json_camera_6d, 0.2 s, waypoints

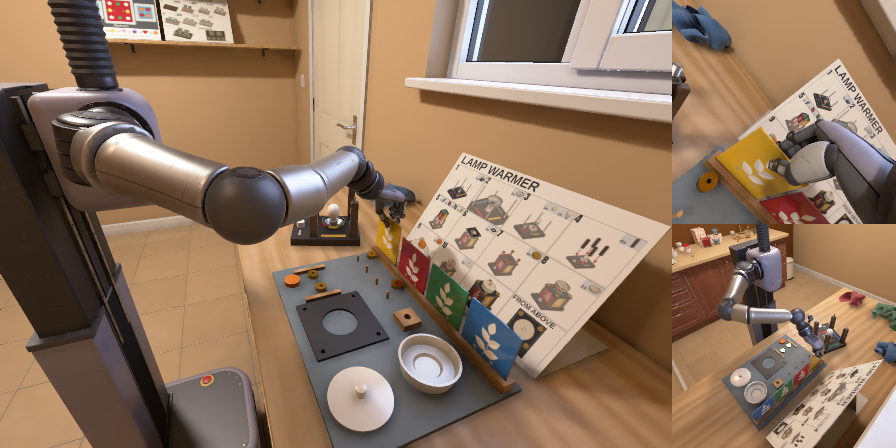R 129 -3 732, 11 85 51, 92 -29 27, 0, tips 13 34 104, 21 43 105, 6 43 105, -8 34 51. Base. Camera 458, 2 -88 -47
{"arm": {"position": [0.129, -0.003, 0.732], "rotation": [-0.381, -0.438, 0.814, 0.917, -0.288, 0.275], "gripper": 0.000, "thumb": [0.013, 0.034, 0.104], "index": [0.021, 0.043, 0.105], "middle": [0.006, 0.043, 0.105], "ring": [-0.008, 0.034, 0.051]}, "base": [0.000, 0.000, 0.000]}

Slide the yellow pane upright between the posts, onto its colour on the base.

{"arm": {"position": [0.109, -0.053, 0.724], "rotation": [-0.545, -0.402, 0.736, 0.832, -0.365, 0.417], "gripper": 0.000, "thumb": [0.017, 0.064, 0.086], "index": [0.016, 0.029, 0.097], "middle": [0.003, 0.027, 0.095], "ring": [-0.008, 0.034, 0.050]}, "base": [0.000, 0.000, 0.000]}
